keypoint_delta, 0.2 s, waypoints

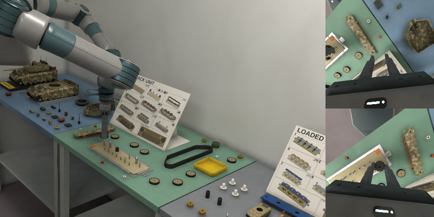R -210 786 1731, 0 100 0, -6 0 100, 37. L -213 732 1971, 0 100 0, -23 0 97, 40. Base. Camera 1658, 3 35 94, 100 -8 0

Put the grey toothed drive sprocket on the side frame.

R500509500499500510500500490 L500500500 B500500500
